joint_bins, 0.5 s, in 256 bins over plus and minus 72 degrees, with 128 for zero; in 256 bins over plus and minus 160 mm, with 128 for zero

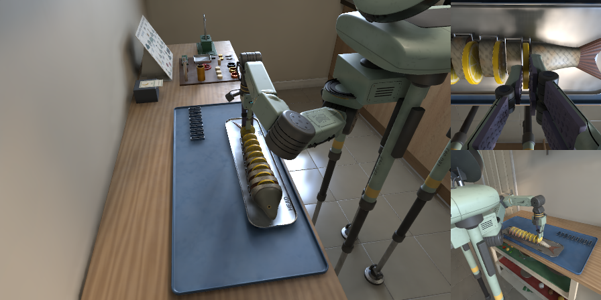R joints -46 106 68 133 64 94 -91, 511 -134 90, 0 -1 -100, 0 -100 1, 7. Torso joints 562. Base. Camera 708 758 700, -9 -77 -63, -99 14 -2

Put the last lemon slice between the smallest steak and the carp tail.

128 127 130 129 130 127 128 17 128 128 128 128
